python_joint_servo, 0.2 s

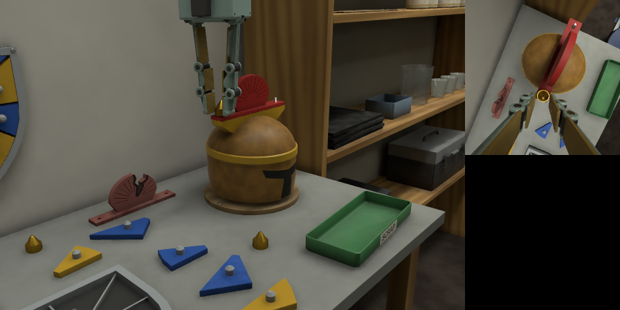R joints -43 52 79 0 49 -63, 700 634 238, 0 0 -100, -96 -28 0, 33. Torso joints 212. Camera 49 1241 420, 68 -67 -32, -71 -71 -3
arm.servo_j([-0.757, 0.901, 1.380, -0.001, 0.863, -1.098])
arm.gripper.move(0.033)
torso.move(0.212)

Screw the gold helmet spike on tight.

arm.servo_j([-0.758, 0.895, 1.393, -0.002, 0.855, -1.449])
